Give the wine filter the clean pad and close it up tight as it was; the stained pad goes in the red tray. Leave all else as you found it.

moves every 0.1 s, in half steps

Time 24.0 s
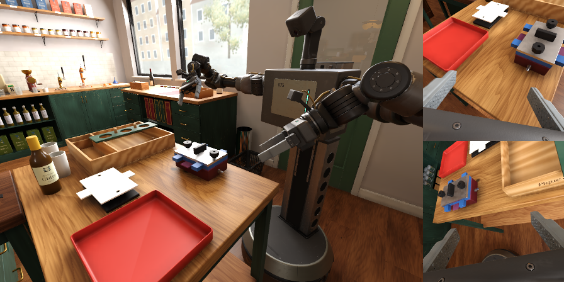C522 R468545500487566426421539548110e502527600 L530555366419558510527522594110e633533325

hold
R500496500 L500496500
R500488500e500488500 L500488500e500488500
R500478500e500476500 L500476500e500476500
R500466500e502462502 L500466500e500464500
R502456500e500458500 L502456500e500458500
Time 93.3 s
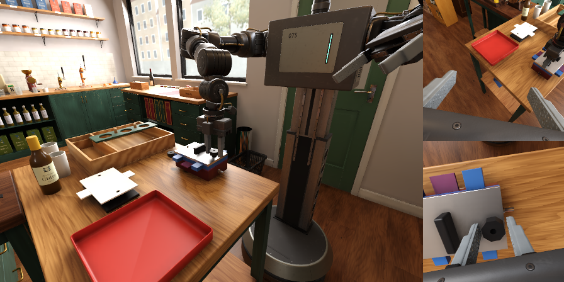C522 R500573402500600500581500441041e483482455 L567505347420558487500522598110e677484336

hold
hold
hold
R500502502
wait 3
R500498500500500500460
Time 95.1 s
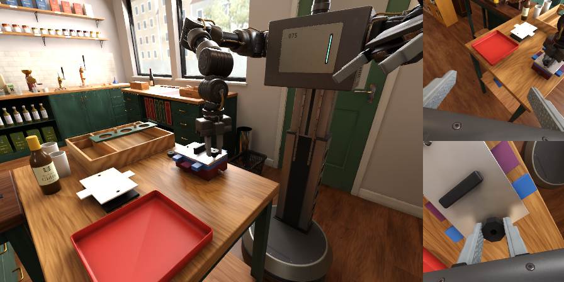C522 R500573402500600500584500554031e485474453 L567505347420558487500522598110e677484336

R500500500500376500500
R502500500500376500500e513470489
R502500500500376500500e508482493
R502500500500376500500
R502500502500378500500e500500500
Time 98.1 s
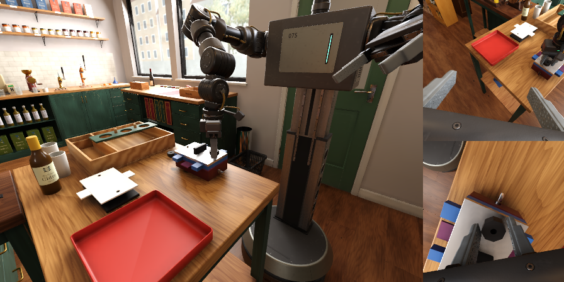C522 R500573402500600500487500401041e488467451 L567505347420558487500522598110e677484336

R500500502500618500500
R500500500498622500500
R498500500500622500500
R500500500500622500500
R500500502500624500500
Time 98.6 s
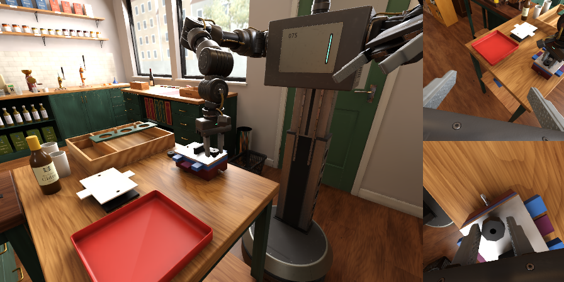C522 R500573402500600500408500460041e485474453 L567505347420558487500522598110e677484336

R502500500500624500500
R500500500500624500500e494524506
R500500500500624500500
R500500500500622500500e498508502
R500500502500624500500
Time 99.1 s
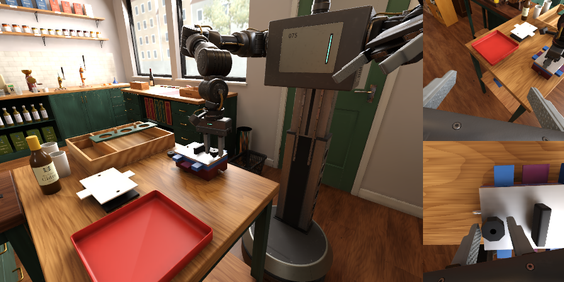C522 R500573402500600500413500550041e483480455 L567505347420558487500522598110e677484336

R500500500500624500500e500494498
R500500500500622500500e502496500
R500498500500622500500e502490498
R502500502500622500500e500500500
R500500500500624500500e500498498
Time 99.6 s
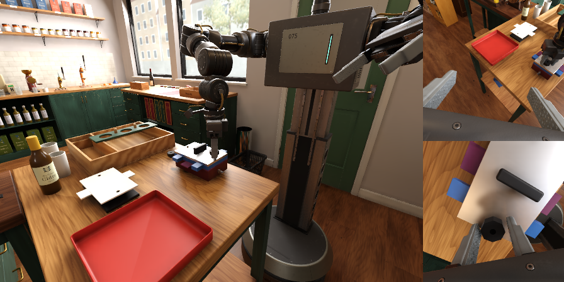C522 R500573402500600500509500600041e483480455 L567505347420558487500522598110e677484336

R500500500500624500500e500502498
R500502500500622498500e500502500 Le500500500
R500498500500622498500e498504504
R500498500500624500500e500498500 Le502502500
R500500502500624500500e498502500
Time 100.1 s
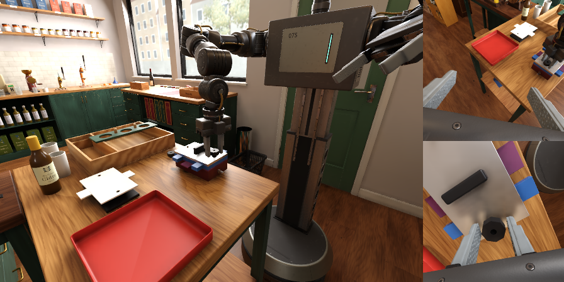C522 R500573402500600500591500542041e483480455 L567505347420558487500522598110e677484336

R500500500500624500500e500498498
R500500502500622498500e498500500
R500498500500624498500e500496498
R500500500500618500500 Le498502500
R500502500500578500500
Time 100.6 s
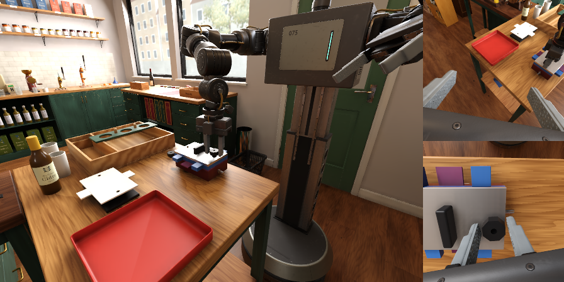C522 R500573402500600500584500446041e483480455 L567506347420558487500522598110e677483336

R500502500500534500500
hold
hold
hold
R502498502500498500460
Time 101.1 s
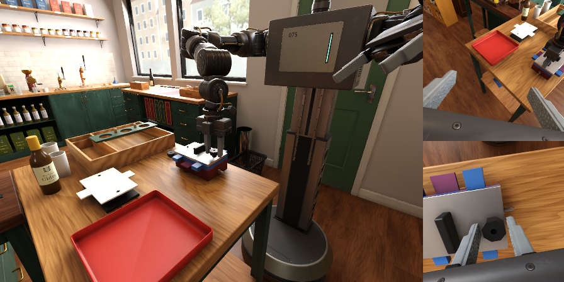C522 R500573402500600500581500441041e483482456 L567505347420558487500522598110e677484336

hold
R500500500500488500500
R498500500500472500500e500490496
R498500500500436500500
R500500500500400500500e504472494
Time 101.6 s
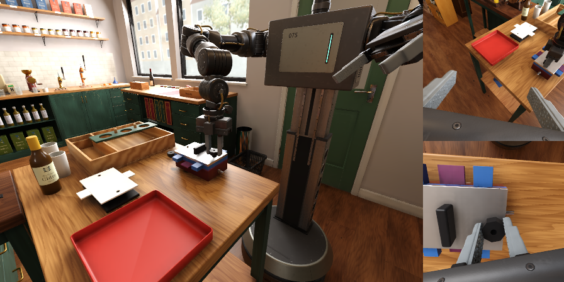C522 R500573402500600500594500466031e483480455 L567505347420558487500522598110e677484336

R500500500500376500500
R500500500500374500500
R500500500500372500500e511466489
R500500500500372500500
R500500500500372500500
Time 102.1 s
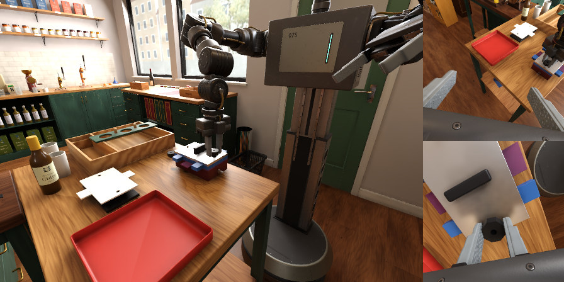C522 R500573402500600500575500566031e485472453 L567505347420558487500522598110e677484336

R502500500500370500500
R502500500500370500500e508486493
R502500500500372500500
R502500500500372500500e504494498
R502500502498372500500e500502500
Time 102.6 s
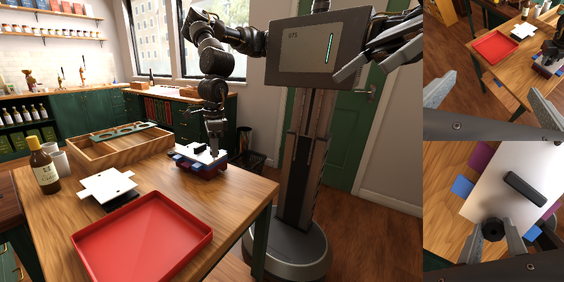C522 R500573402500600500477500597031e487468451 L567506347420558487500522598110e677484336

R502500502498372500500e498500502
R502500502500372500500e498500502
R502500502498372500500e498502502
R502500502498372500500e498502502
R502500502500372500500e494506504
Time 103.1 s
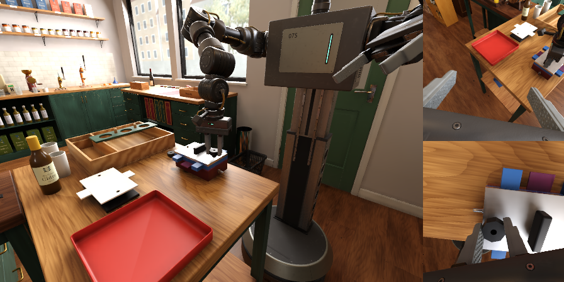C522 R500573401500600500407500536031e487468451 L567505347420558487500522598110e677484336

R500500502500378500500
R500498502498422500500
R500494502500464500500
hold
hold
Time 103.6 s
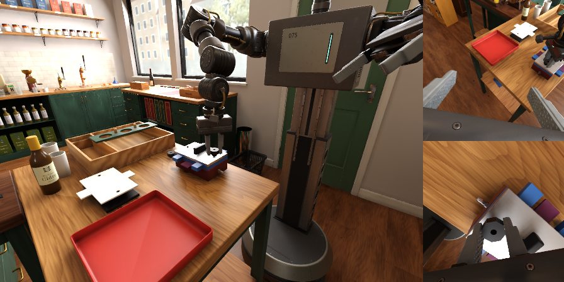C522 R500572402500600500402500479031e488467451 L567506347420558487500521598110e677484336

hold
R506480498500506500500
R517468489500510500500
R538478473500520500500
R555510460500528500500
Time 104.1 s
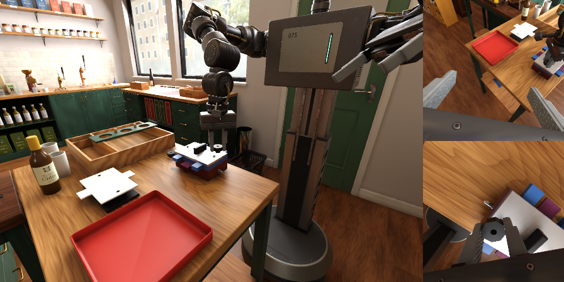C522 R503568400500600500401500485031e489465450 L567505347420558487500522598110e677484336

R567538449500534500500
R566556447500536500500
R563568453500534500500
R553572462498528500500
R536566475498518500500
